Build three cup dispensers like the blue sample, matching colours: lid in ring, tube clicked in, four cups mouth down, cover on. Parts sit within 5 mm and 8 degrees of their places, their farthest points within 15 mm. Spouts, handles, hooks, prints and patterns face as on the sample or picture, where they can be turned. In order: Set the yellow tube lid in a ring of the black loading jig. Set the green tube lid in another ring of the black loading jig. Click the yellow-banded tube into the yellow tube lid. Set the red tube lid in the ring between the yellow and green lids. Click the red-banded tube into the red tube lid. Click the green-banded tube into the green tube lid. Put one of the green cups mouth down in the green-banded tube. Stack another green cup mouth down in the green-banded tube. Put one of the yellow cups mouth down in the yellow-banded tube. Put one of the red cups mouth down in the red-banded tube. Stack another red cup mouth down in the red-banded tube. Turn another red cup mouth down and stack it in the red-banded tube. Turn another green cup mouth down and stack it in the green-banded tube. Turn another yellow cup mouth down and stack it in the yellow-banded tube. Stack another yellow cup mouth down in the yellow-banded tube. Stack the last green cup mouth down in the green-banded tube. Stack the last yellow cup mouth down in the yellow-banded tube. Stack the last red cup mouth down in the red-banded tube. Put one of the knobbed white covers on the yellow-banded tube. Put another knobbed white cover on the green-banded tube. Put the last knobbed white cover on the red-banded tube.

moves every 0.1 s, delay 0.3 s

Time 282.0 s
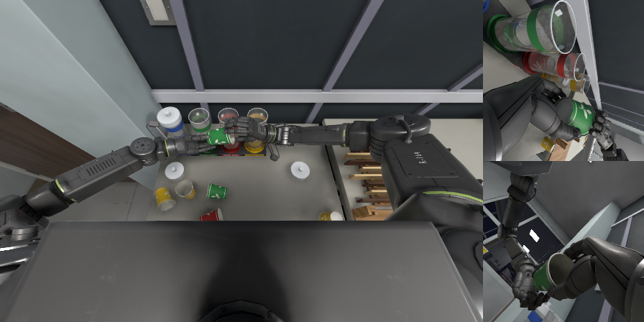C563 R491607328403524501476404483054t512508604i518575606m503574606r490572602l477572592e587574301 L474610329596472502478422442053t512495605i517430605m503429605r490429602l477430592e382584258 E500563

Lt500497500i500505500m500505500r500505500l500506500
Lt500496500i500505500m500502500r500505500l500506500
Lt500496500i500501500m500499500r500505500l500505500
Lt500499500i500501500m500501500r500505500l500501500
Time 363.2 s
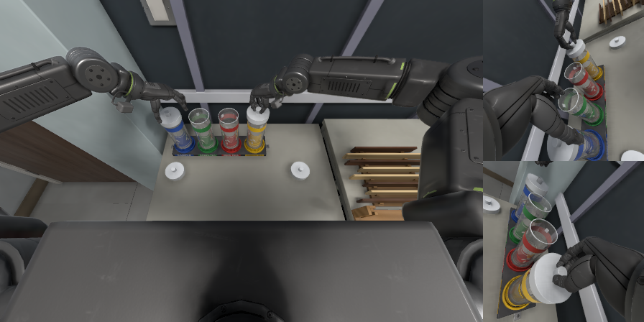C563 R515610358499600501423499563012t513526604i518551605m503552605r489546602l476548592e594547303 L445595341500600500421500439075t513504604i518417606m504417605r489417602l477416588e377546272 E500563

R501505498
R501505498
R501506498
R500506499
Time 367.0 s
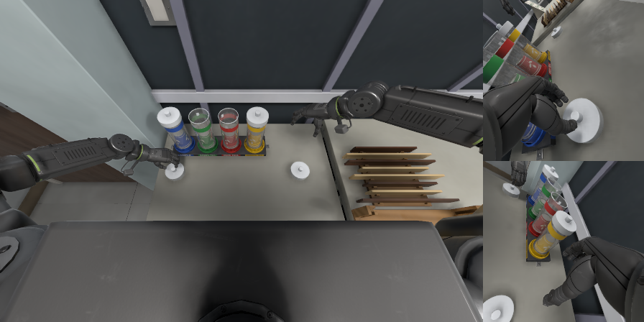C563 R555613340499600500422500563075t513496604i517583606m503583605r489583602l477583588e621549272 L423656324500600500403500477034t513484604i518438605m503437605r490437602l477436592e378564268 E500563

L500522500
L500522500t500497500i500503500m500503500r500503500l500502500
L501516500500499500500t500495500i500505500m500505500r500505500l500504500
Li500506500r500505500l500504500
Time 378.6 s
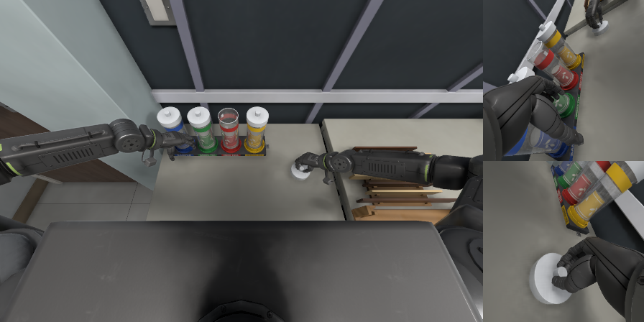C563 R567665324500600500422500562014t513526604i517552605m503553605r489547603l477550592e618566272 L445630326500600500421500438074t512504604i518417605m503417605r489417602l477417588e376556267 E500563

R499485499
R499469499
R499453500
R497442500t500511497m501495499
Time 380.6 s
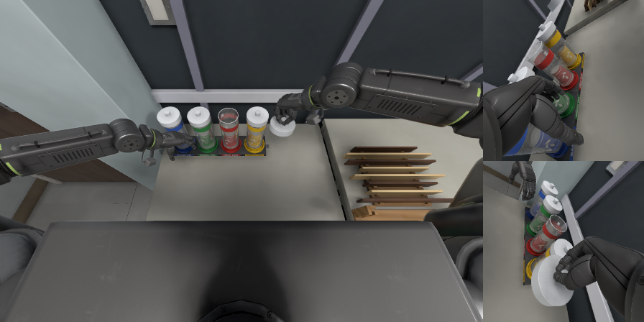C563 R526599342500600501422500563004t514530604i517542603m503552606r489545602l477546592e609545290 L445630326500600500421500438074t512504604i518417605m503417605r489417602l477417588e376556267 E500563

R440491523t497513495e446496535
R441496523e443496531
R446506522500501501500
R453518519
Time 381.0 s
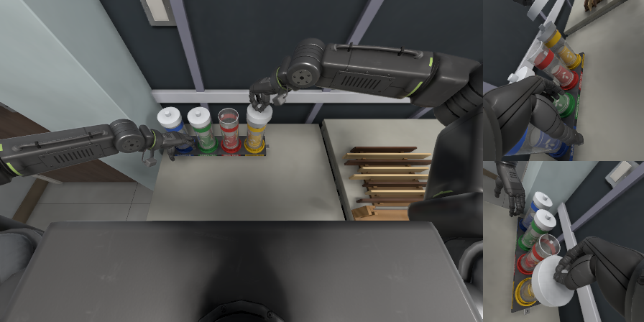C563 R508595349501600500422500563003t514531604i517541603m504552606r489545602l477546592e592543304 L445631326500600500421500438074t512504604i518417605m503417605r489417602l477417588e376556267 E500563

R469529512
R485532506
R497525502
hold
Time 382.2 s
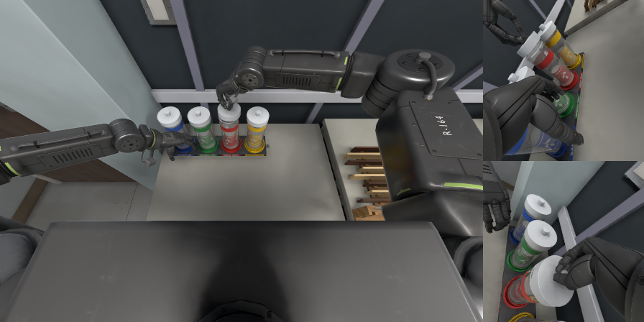C563 R487605358500600500423500564004t513530604i518542603m504552606r490545603l477545592e573549312 L445630326501600500421500438074t512504604i518417605m503417605r489417602l477417588e376556267 E500563

hold
hold
R499500498502500499500
R497500497505500498500
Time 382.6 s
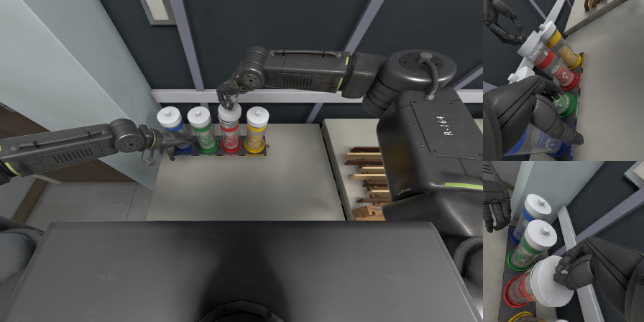C563 R487605358500600500423500564004t513530604i518542603m504552606r490545603l477545592e573549312 L445630326501600500421500438074t512504604i518417605m503417605r489417602l477417588e376556267 E500563

R496501496506500498500
R497501496506500498500
R498502497
R500504498
R501505499501500500500
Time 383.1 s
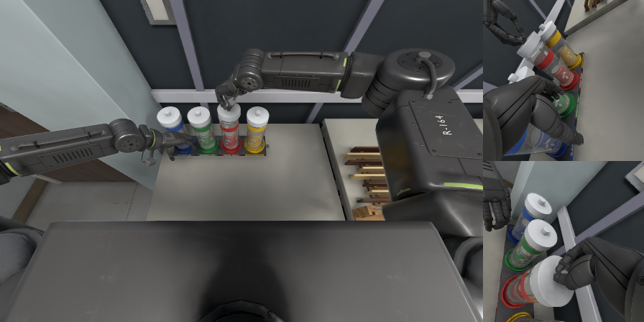C563 R486606358502600505423498564004t513530604i518542603m504552606r490545603l477545592e572549313 L445630326501600500421500438074t512504604i518417605m503417605r489417602l477417588e376556267 E500563

R501506499
R501506498
R501506498
R501506498
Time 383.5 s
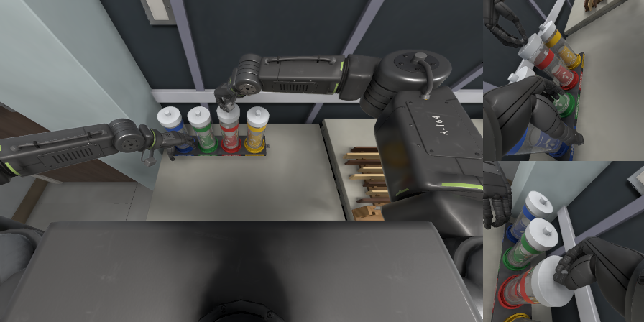C563 R486607358503600508423497564004t513530604i518542603m504552606r490545603l477545592e572550313 L445630326501600500421500438074t512504604i518417605m503417605r489417602l477417588e376556267 E500563

R501506499
R501505499
R501505499
R501505499e499500500
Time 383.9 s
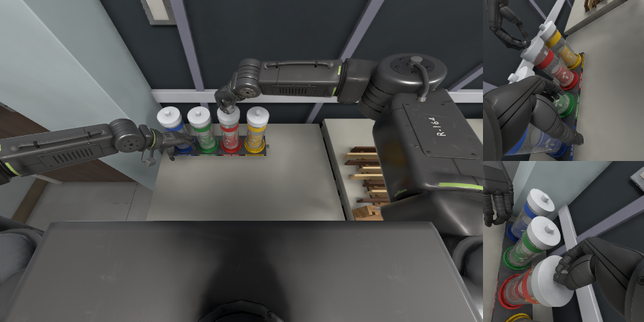C563 R486610357503600508423497564004t513530604i518542603m504552606r490545603l477545592e572551313 L445630326501600500421500438074t512504604i518417605m503417605r489417602l477417588e376556267 E500563

R501506499
R501506499
R501506499
R501506499
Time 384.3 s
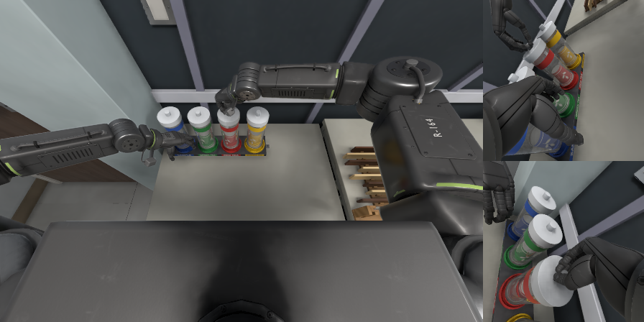C563 R486612358503600508423497563004t513530604i518542603m504552606r490545603l477545592e571552313 L445630326501600500421500438074t512504604i518417605m503417605r489417602l477417588e376556267 E500563

R501499499t497512496i500499500m500489495
Ri500498500
hold
hold
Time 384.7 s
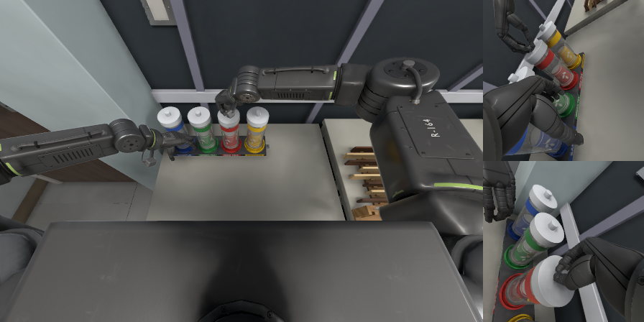C563 R486613358503600508423497563004t513530604i518542603m504551605r490544603l477545592e571553313 L445630326501600500421500438074t512504604i518417605m503417605r489417602l477417588e376556268 E500563

hold
hold
R502499499t498510496m501490495 L500497494
Rt499504499m500496499r500499500 L500495488
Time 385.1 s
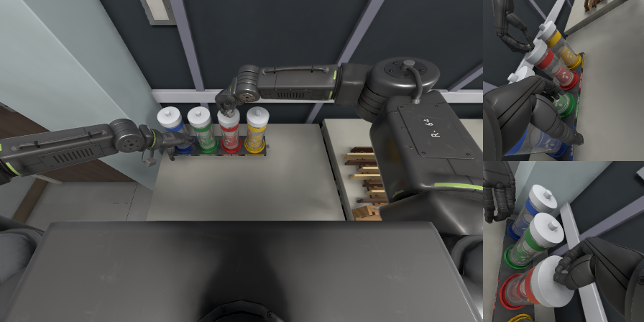C563 R486613358503600508423497563003t513530604i518541603m503551605r490545603l477545592e571552313 L445630326501600500421500438074t512504604i518417605m503417605r489417602l477417588e376556267 E500563

R502498499t500499500i500501500m500501500r500501500 L501496480
R501498498l500501500 L502499473
R501498498t499498500i500502500m500502500r500502500l500503500 L502502471
R501496498t499498500i500503501m500502500r500503500l500504500 L502502473
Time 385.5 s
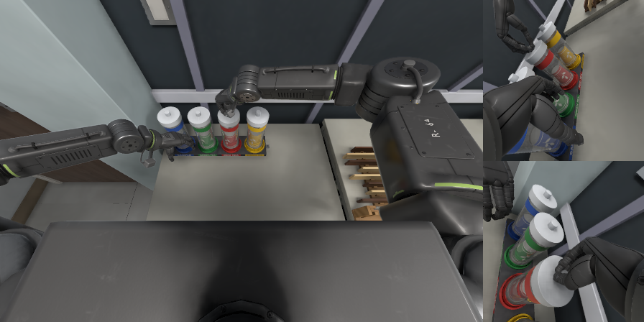C563 R486613358503600508423497563004t514530604i518541603m503552606r490545603l477545592e571552313 L445629324500600500421500438074t512504604i518417605m503417605r489417602l477417588e375555264 E500563

R501487499t499495500i500506501m500504500r500505500l500506500 L502502482
R503476498t499497500i500507501m500501499r500506499l500505500
R514469494t499493500i500512501m500506499r501508499l500510500
R528468488t499489500i500517501m500510499r500511499l499514500
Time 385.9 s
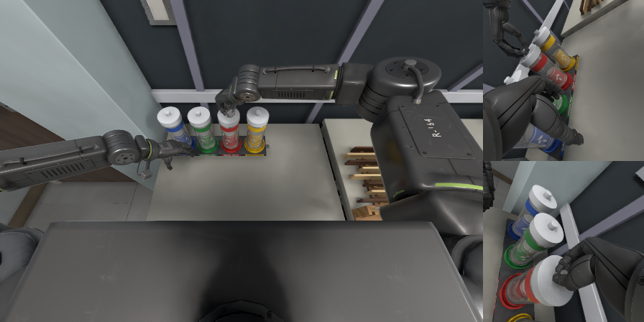C563 R486612357503600508423497564009t514527604i518543604m503555606r490547603l477549592e572551313 L445630315501600500421501438074t512504604i518417605m503417605r489417602l477417588e373555259 E500563

R542473482t500484500i500520501m500515500r500514500l500517500e542483485
R550479479t500482500i500520500m500517500r500517501l500516500e547485480
R554485477i500514500m500511500r500514500l501511499e550488475 L501499498
R555488477r500511500
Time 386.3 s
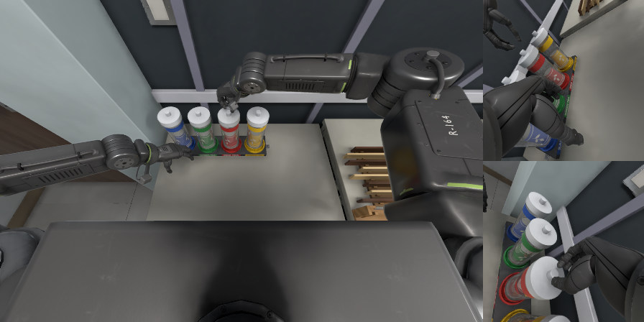C563 R491602355503600508423497564030t513518604i518558605m503563605r490558602l476561592e581546310 L445630314501600500421500438074t512504604i518417605m503417605r489417602l477417588e373555258 E500563

R556489477l501503499
R556491476
R556494477
R554496478
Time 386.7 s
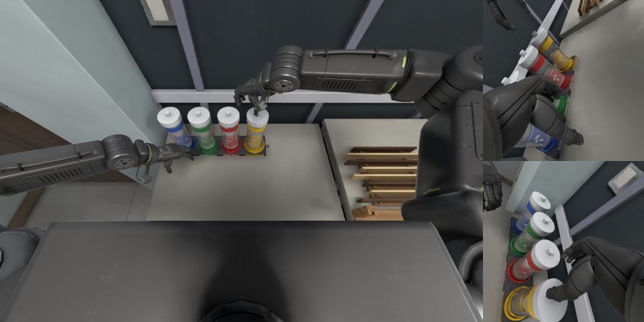C563 R509597348503600509423496564060t513503604i518575605m503576605r490575602l477573592e598543300 L445630314501600500421500438074t512504604i518417605m503417605r489417602l477417588e373555259 E500563

R547500481 L501499499
R536503484
R522503490
R510502495
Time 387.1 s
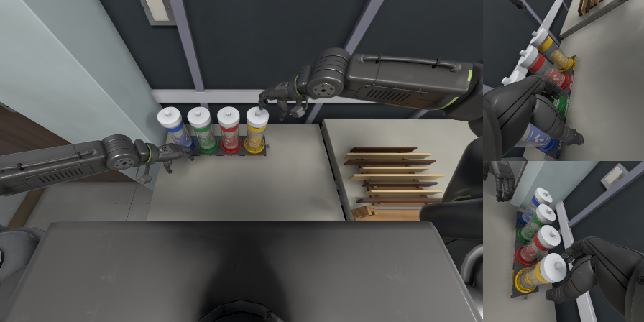C563 R530595340502600509423496564061t513503604i518575605m503576605r490576602l477577591e613543286 L445630314501600500421500438074t512504604i518417605m503417605r489417602l477417588e373555259 E500563

hold
hold
hold
hold
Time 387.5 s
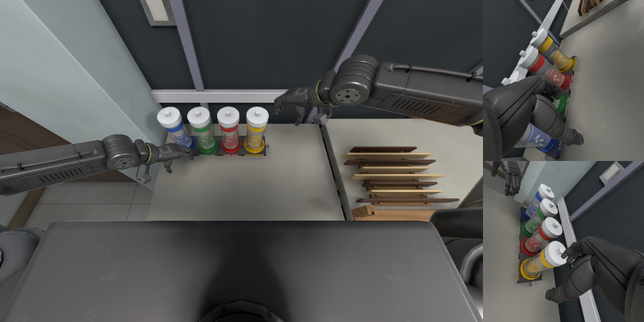C563 R535596337503600508423497563061t513503604i518575605m503576605r490576602l477577591e616544281 L445630314500600500421500438074t512504604i518417605m503417605r489417602l477417588e373555259 E500563

hold
R500499499
R499499499
hold
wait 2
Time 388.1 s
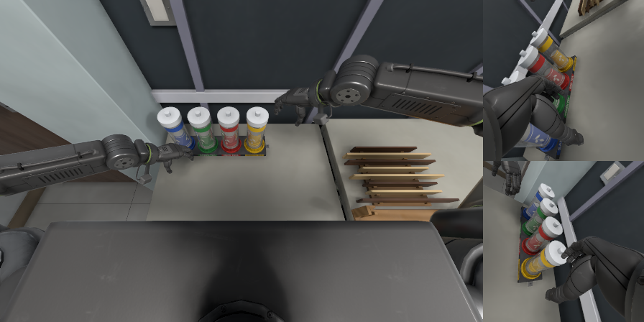C563 R535596337503600508423497564061t513503604i518575605m503576605r490576602l477577591e616544281 L445630314500600500421500438074t512504604i518417605m503417605r489417602l477417588e373555259 E500563

hold
hold
hold
hold
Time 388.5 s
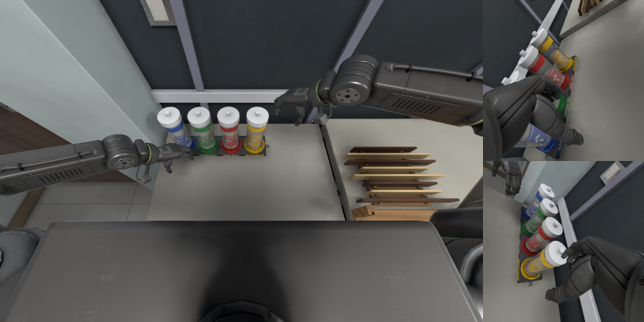C563 R535596337503600508423497564061t513503604i518575605m503576605r490576602l477577591e616544281 L445630314500600500421500438074t512504604i518417605m503417605r489417602l477417588e373555259 E500563

hold
hold
hold
hold
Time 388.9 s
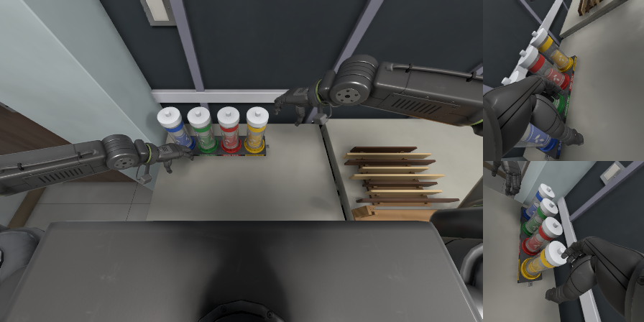C563 R535596337503600508423497564061t513503604i518575605m503576605r490576602l477577591e616544281 L445630314500600500421500438074t512504604i518417605m503417605r489417602l477417588e373555259 E500563

done
